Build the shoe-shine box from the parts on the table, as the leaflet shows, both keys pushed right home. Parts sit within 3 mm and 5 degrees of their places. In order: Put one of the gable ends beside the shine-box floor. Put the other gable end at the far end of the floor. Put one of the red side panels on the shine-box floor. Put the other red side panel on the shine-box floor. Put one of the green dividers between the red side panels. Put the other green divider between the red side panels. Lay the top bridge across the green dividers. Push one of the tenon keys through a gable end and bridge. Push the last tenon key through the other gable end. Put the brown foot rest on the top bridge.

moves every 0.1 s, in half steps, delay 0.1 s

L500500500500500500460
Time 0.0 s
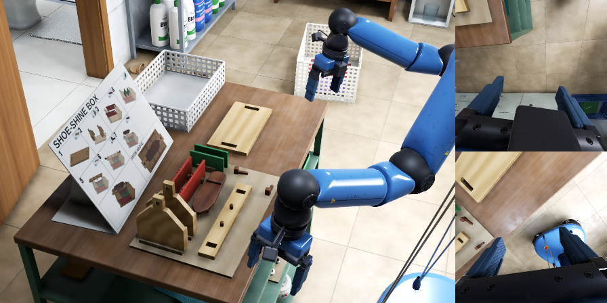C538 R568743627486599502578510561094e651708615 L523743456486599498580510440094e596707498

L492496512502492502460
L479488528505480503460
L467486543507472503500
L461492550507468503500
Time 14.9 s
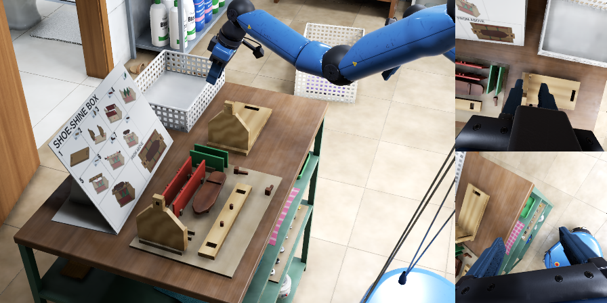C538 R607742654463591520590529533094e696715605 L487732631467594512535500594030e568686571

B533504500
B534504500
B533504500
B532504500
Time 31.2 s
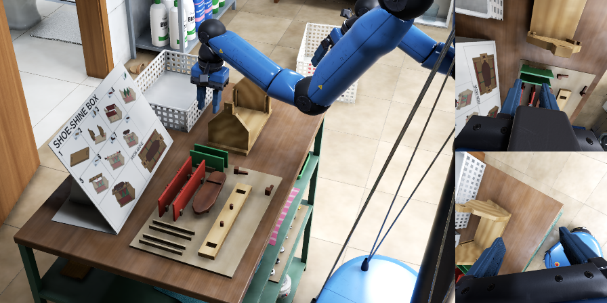C538 R577742669463591520590530533094e665715621 L485746609494600495593503464034e552705567

L452540409483500505500
L452542409483500505500
L452542409481500506500
L454540409481500506500
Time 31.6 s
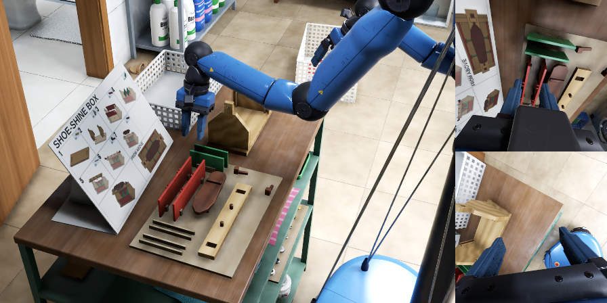C538 R577742669463591520590530533094e665715621 L474755589491598482593502464034e550706562

L455538411483502505500
L461534424487502505500
L469526443489500504500
L482514469
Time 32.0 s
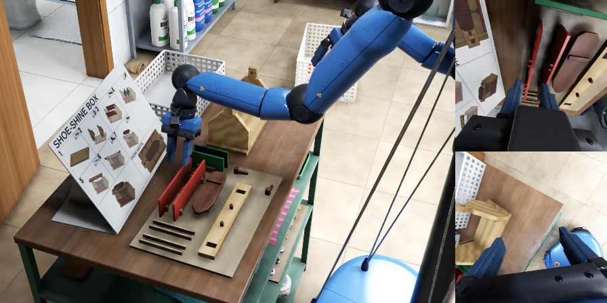C538 R577742669463591520590529533094e665715621 L465763571488595471593500463034e547705558

hold
hold
hold
hold
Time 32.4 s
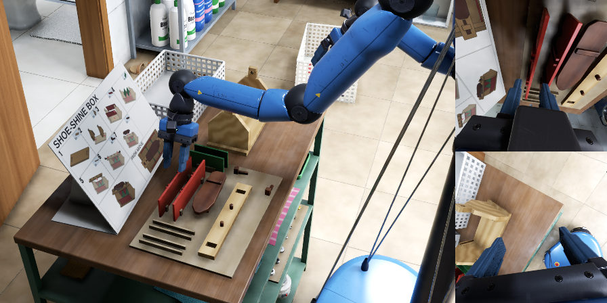C538 R577742669463591520590529533094e665715621 L464764568487594469593500463034e546705557

hold
L500516500
L500532500
L502538500
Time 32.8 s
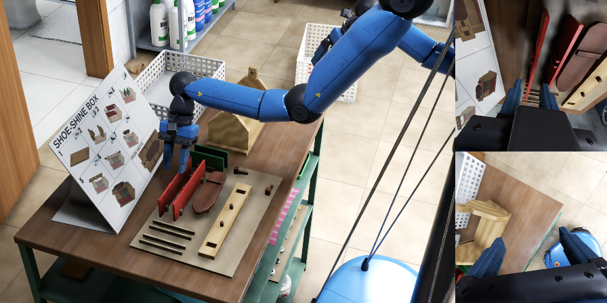C538 R577742669463591520590529533094e665715621 L464767568487594469593500463034e546705558

L502536500
L500534500
L500530500
L500518500
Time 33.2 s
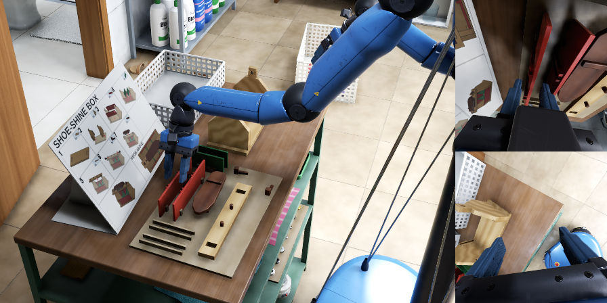C538 R577742669463591520590529533094e665715621 L464775568487594469593500463034e544704558

L500506500
hold
L502498500498500500466
hold
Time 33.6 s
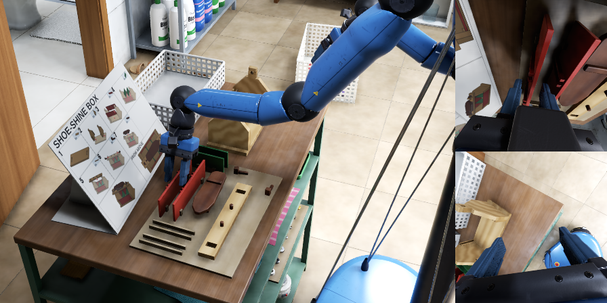C538 R577742669463591520590529533094e665715621 L464776568487594469593500463034e544704558

L500500500500500500500
hold
hold
hold
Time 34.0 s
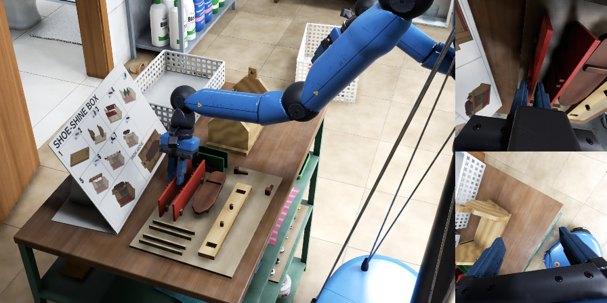C538 R577742669463591520590529533094e665715621 L464776568487594468593500463008e544704558

hold
hold
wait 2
L500478500
L500456502
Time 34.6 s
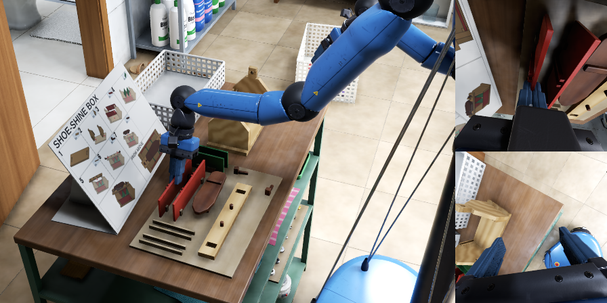C538 R577742669463591520590529533094e665715621 L464776568487594468593500463005e544704558

L502444510505490503500
L502440520507480507500
L501444528510474508500
L500450535512468508500
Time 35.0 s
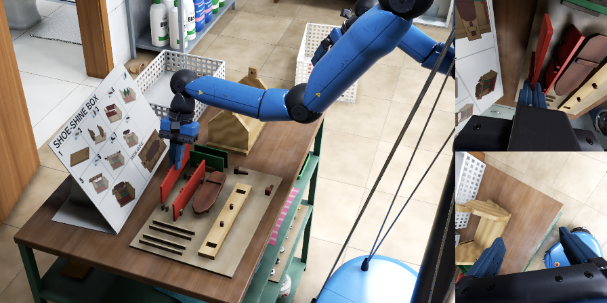C538 R577742669463591520590529533094e665715621 L464764571487595471596505473005e546705558

L499454537514466508500
L499458537514466508500
L501460536514466508500
L501462536514468508500
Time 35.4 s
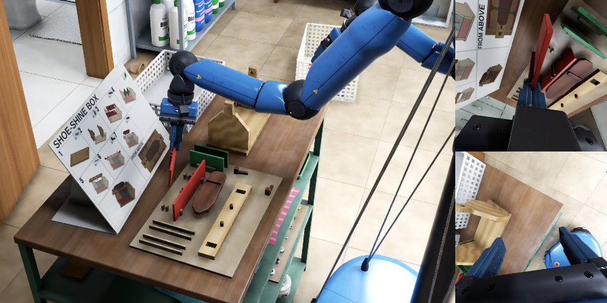C538 R577742669463591520590529533094e665715621 L464754579488597477599513499005e544703560

L500462535514468508500
L501462536514466508500
L503462536513466506500
L501462536515466503500
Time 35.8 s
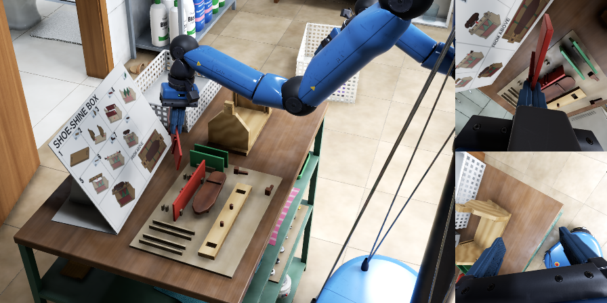C538 R577742669463591520590529533094e665715621 L464746587487598484595517525005e543702562

L500462535515466503500
L501462536513466504500
L503462536513466504500
L501460536515466503500
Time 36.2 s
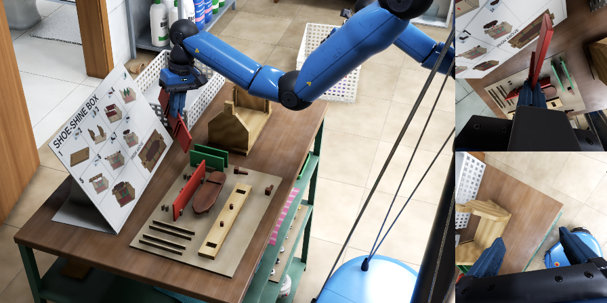C538 R577742669463591520590529533094e665715621 L464737595487599491585516551005e541700565

L500464535514466501500
L502468534512466500500
L504470534512466500500
L507474535514466499500
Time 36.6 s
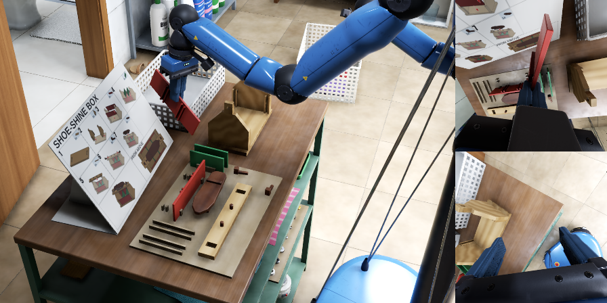C538 R577742669463591520590529533094e665715621 L465730603487599497568511573005e539697568

L508478533514466499500
L508480533512466498500
L510486533511466496500
L512490532511466496500
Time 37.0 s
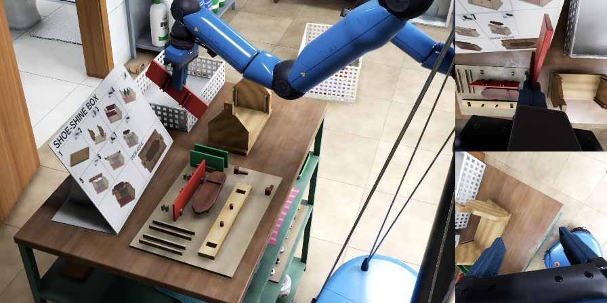C538 R577742669463591520590529533094e665715621 L466725611488599504546502589005e538696570

L514494530511466494500
L514496530511464494500
L516498530511464494500
L518502529511466492500
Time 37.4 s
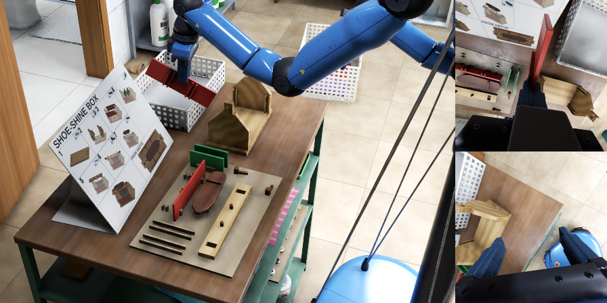C538 R577742669463591520590529533094e665715621 L469724617491599509521493598005e538695572

L520506529511466492500
L520508529508466490500
L520510529508466490500
L522514528508466490500
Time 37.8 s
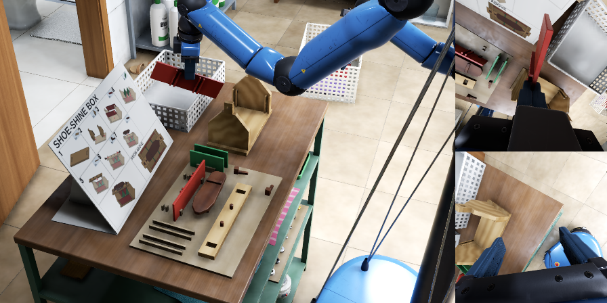C538 R577742669463591520590529533094e665715621 L473726624495599514494485599005e539695574

L524518528508466488500
L523518526506466489500
L523520526506466489500
L525522526506466487500
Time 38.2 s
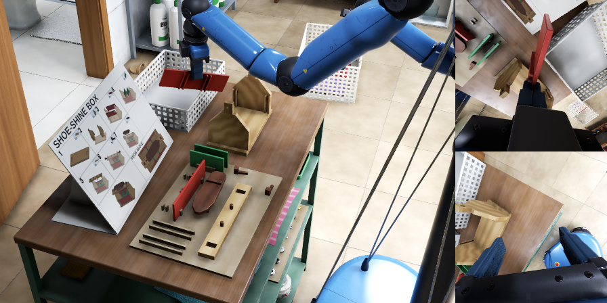C538 R577742669463591520590529533094e665715621 L478730630498598519467482593005e541696575

L525520526506466487500
L524520528506466487500
L524520528506466487500
L525520526506466487500
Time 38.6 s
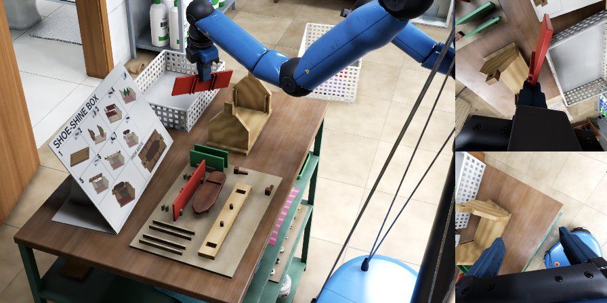C538 R577742669463591520590529533094e665715621 L483735636503597523442483580005e543697575

L525522524506466487500
L525522526503468485500
L525522526503468485500
L524524528503466485500
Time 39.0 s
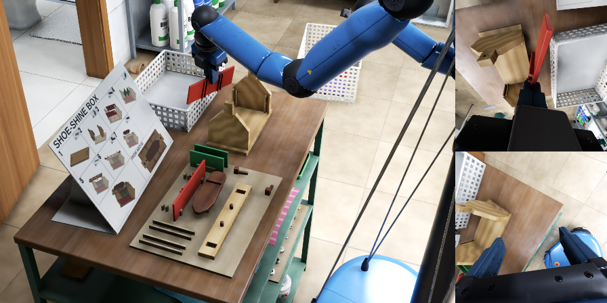C538 R577742669463591520590529533094e665715621 L489740642507596527422488562005e545698576

L523528526503466483500
L523528526503468485500
L520534521502474487500
L513538514500482492500
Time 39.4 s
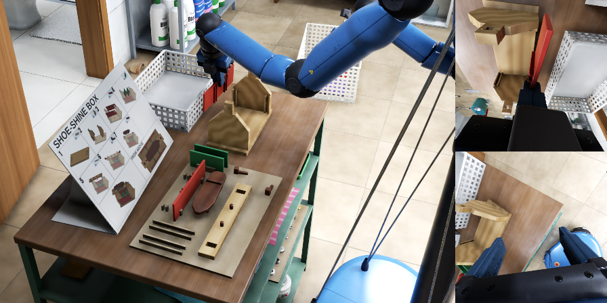C538 R577742669463591520590529533094e665715621 L494746648511594531409497541005e547699577

L507524507501492496500
hold
hold
hold
hold
